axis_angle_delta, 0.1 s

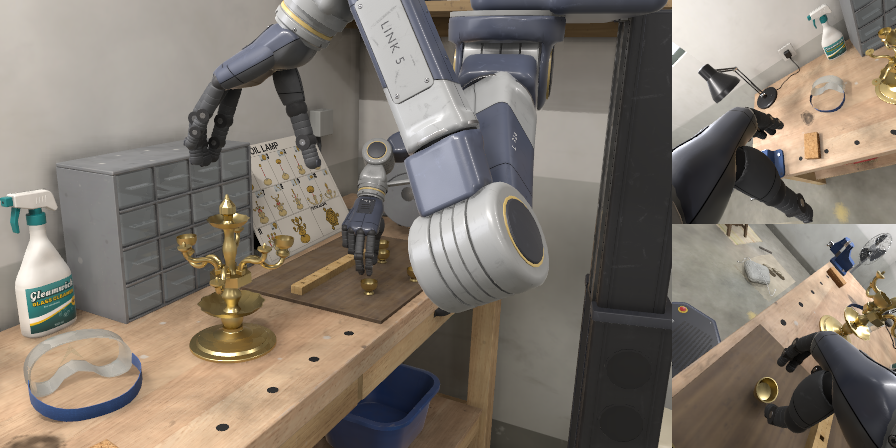R 346 -252 76, 0 1 -100, 4 100 1, 50, tips 15 14 124, 24 79 126, 7 79 125, -10 40 66, -22 39 59. L 322 373 414, 0 0 -100, -100 0 0, 96, tips 15 12 123, 21 -106 124, 4 -106 125, -13 -107 122, -28 -104 102. Base. Camera 47 1016 536, 27 -92 -28, -96 -28 0

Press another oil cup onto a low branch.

right position: 0.1 0.0 -1.6; rotation: -0.66 0.58 0.47 0.1; gripper: 3.9; thumb: 0.0 0.6 0.0; index: 0.0 -0.5 0.0; middle: 0.0 -0.5 0.0; ring: 0.0 0.1 0.0; little: 0.0 0.0 -0.1
left position: 0.0 0.0 0.0; rotation: 0.00 -0.88 -0.48 0.1
base: 0.0 0.0 0.0
